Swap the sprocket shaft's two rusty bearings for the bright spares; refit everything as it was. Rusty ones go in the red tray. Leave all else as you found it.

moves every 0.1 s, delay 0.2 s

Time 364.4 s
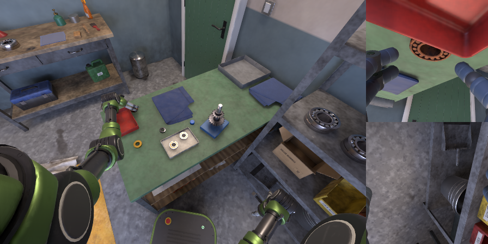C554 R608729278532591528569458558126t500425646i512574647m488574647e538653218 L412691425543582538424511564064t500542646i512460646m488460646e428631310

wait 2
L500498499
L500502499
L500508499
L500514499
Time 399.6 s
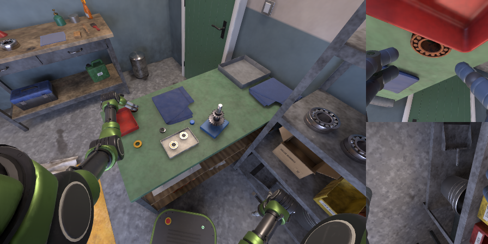C554 R608729278532591528569458558126t500425646i512574647m488574647e538653218 L412693425543582538424511564065t500542646i512460646m488460646e427631311

L501512498
L500507498
L500503499
hold
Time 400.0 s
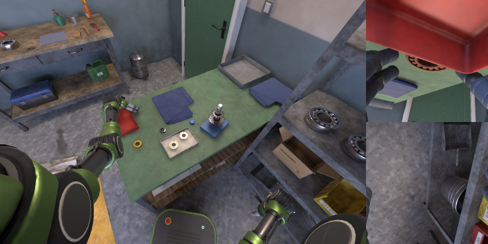C554 R608729278532591528569458558126t500425646i512574647m488574647e538653217 L413698425544582538424511564065t500542646i512460646m488460646e427629312

hold
hold
L501491499
L501482499
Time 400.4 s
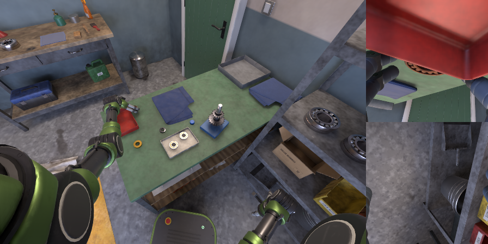C554 R608729278532591528569458558126t500425646i512574647m488574647e538653218 L412699425544582538424511564064t500542646i512460646m488460646e427629313

L501476499
L501476498
L501483498
hold
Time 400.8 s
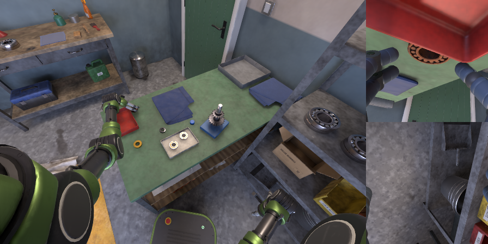C554 R608729278532591528569458558126t500425646i512574647m488574647e538653218 L413693425543582538424511564064t500542646i512460646m488460646e427631311

hold
hold
hold
L499505499
L499511498
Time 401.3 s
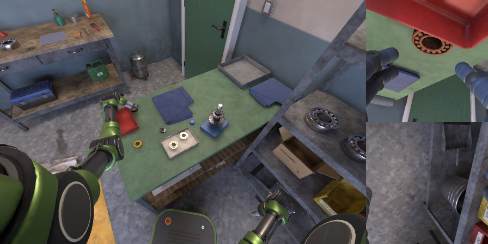C554 R608729278532591528569458558126t500425646i512574647m488574647e538653218 L413691425544582538424511564064t500542646i512460646m488460646e428631311

L499516498
L500517498
L500515499
L500512499
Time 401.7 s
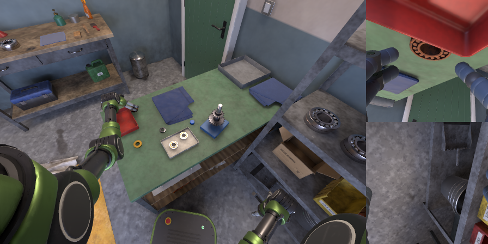C554 R608729278532591528569458558126t500425646i512574647m488574647e538653218 L412695425544582538424511564064t500542646i512460646m488460646e427630312

L500507499
hold
hold
hold
